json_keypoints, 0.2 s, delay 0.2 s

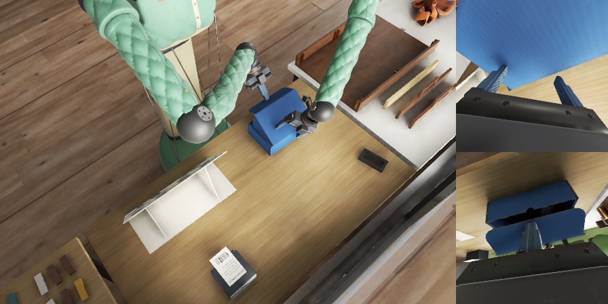R 439 189 141, 57 8 -82, -5 100 6, 0. L 609 176 96, -41 -32 -85, 57 64 -51, 96. Base. Camera 1163 -440 1333, -43 25 -87, 57 82 -5
{"right": {"points": [370.3, 179.1, 238.8, 439.5, 179.0, 140.2, 438.4, 198.9, 141.5]}, "left": {"points": [658.0, 214.4, 198.2, 642.0, 213.6, 65.8, 575.4, 139.2, 125.4]}, "base": [0.0, 0.0, 0.000]}

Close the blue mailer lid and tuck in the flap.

{"right": {"points": [387.0, 179.0, 202.6, 467.4, 179.5, 112.9, 466.2, 199.4, 114.2]}, "left": {"points": [657.6, 213.8, 198.6, 642.1, 213.4, 66.2, 575.3, 139.0, 125.2]}}
